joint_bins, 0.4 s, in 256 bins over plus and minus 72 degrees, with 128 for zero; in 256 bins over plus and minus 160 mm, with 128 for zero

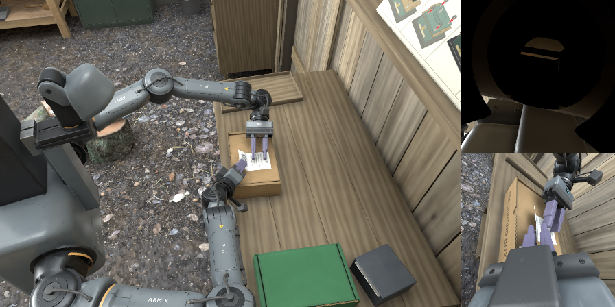R joints 94 31 -113 115 2 -35 38, 546 85 102, 64 70 -31, 56 -16 81, 13. L joints 94 24 -120 47 -13 86 -121, 623 107 94, -36 -84 -40, 92 -39 0, 28. Torso joints 292. Base. Camera 317 -576 989, 19 62 -76, 94 -34 -5

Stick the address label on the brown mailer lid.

129 131 128 132 127 127 128 35 128 128 128 128 128 128 128 76 128 128 128 128
